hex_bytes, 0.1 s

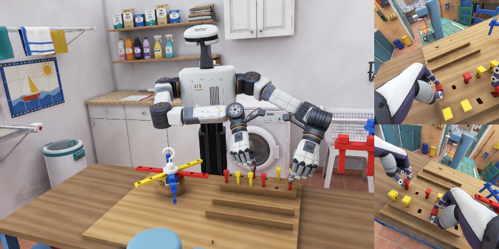R 211 483 1036, 32 94 -13, -37 0 -93, 7, tips 15 29 125, 15 60 126, 7 43 74, -10 40 66, -21 39 59. L 317 483 926, -32 94 13, 37 0 93, 8, tips 15 -29 125, 15 -60 126, 7 -43 74, -10 -40 66, -22 -39 59. Base. Camera 570, -2 28 96, 100 8 0

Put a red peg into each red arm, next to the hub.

7FD8007FB800800800FFF8068497E98077BF7EC8008007ED8008007E27FE8007F38038017F9800800800FFF80C7BE7E980C8347EA8008007F38008007F38077FA7EA800800800
